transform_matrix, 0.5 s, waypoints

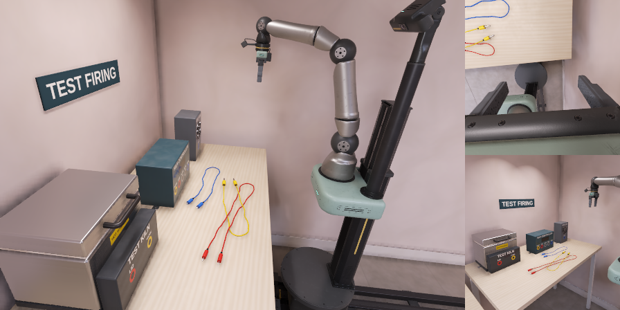R 444 -185 445, 0 0 -100, 0 -100 0, 110. Base. Camera 452 1135 658, 7 -90 -44, -99 -10 6
matrix: 1.000 0.000 0.003 0.444 0.000 -1.000 0.000 -0.185 0.003 0.000 -1.000 0.445; gripper: 0.110
base: 0.000 0.000 0.000

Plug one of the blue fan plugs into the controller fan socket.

matrix: 1.000 0.000 0.000 0.446 0.000 -1.000 0.000 -0.185 0.000 0.000 -1.000 0.444
base: 0.027 0.001 -0.002
